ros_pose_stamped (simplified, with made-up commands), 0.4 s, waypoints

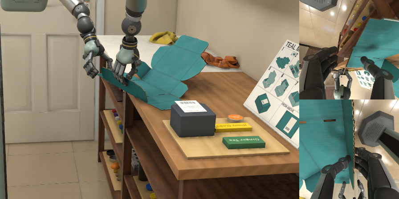R 428 -41 938, -2 21 -98, -93 -35 -6, 0, tips 0 -2 144, 23 12 146, 0 13 145, -23 13 146. L 358 156 919, 25 -60 -76, 92 39 1, 59, tips 0 39 145, 23 -38 146, 0 -38 147, -23 -38 147. Base. Camera 72 -1895 1489, 23 92 -32, 97 -22 5
right_pose: {position: {x: 0.4280, y: -0.0410, z: 0.9381}, orientation: {x: -0.819, y: 0.563, z: 0.068, w: 0.082}}
right_gripper: {position: 0.0000}
right_thumb: {thumb_x: 0.0000, thumb_y: -0.0024, thumb_z: 0.1436}
right_index: {index_x: 0.0230, index_y: 0.0116, index_z: 0.1458}
right_middle: {middle_x: 0.0000, middle_y: 0.0128, middle_z: 0.1448}
right_ring: {ring_x: -0.0230, ring_y: 0.0134, ring_z: 0.1457}
left_pose: {position: {x: 0.3576, y: 0.1556, z: 0.9191}, orientation: {x: 0.520, y: 0.781, z: -0.190, w: 0.290}}
left_gripper: {position: 0.0594}
left_thumb: {thumb_x: 0.0000, thumb_y: 0.0394, thumb_z: 0.1448}
left_index: {index_x: 0.0230, index_y: -0.0378, index_z: 0.1463}
left_middle: {middle_x: 0.0000, middle_y: -0.0377, middle_z: 0.1467}
left_ring: {ring_x: -0.0230, ring_y: -0.0379, ring_z: 0.1467}
base: {forward: 0.0000, left: 0.0000, turn_left: 0.000}

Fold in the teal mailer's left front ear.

right_pose: {position: {x: 0.4282, y: -0.0411, z: 0.9380}, orientation: {x: -0.850, y: 0.516, z: 0.072, w: 0.077}}
right_thumb: {thumb_x: 0.0000, thumb_y: 0.0148, thumb_z: 0.1343}
right_index: {index_x: 0.0230, index_y: -0.0022, index_z: 0.1397}
right_middle: {middle_x: 0.0000, middle_y: 0.0022, middle_z: 0.1406}
right_ring: {ring_x: -0.0230, ring_y: 0.0006, ring_z: 0.1400}
left_pose: {position: {x: 0.3793, y: 0.1691, z: 0.9247}, orientation: {x: 0.520, y: 0.781, z: -0.190, w: 0.289}}
left_gripper: {position: 0.0601}
left_index: {index_x: 0.0230, index_y: -0.0381, index_z: 0.1463}
left_middle: {middle_x: 0.0000, middle_y: -0.0380, middle_z: 0.1467}
left_ring: {ring_x: -0.0230, ring_y: -0.0382, ring_z: 0.1467}
base: {forward: 0.0000, left: -0.0001, turn_left: 0.000}
